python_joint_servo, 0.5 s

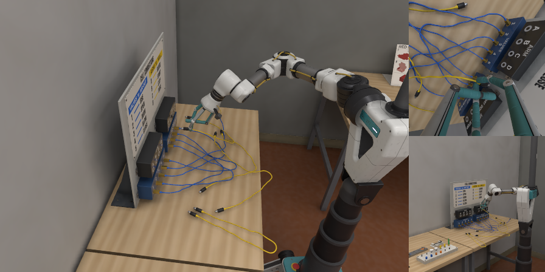R joints 73 69 -77 122 55 -77 66, 619 -360 207, 49 -10 -87, 85 -16 50, 23, tips 0 41 169, 7 1 198, -7 1 198. Torso joints 449. Base. Camera 662 789 1052, -7 -79 -61, -100 7 3
arm.servo_j([1.267, 1.200, -1.345, 2.121, 0.965, -1.352, 1.145])
arm.gripper.move(0.023)
arm.move_thumb(0.000, 0.041, 0.169)
arm.move_index(0.007, 0.001, 0.198)
arm.move_middle(-0.007, 0.001, 0.198)
torso.move(0.449)
base.move(0.000, 0.000, 0.000)

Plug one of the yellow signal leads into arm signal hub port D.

arm.servo_j([1.222, 0.978, -1.416, 1.962, 0.833, -1.330, 1.251])
arm.gripper.move(0.043)
arm.move_thumb(0.000, 0.041, 0.170)
arm.move_index(-0.022, -0.002, 0.186)
arm.move_middle(0.021, -0.002, 0.186)
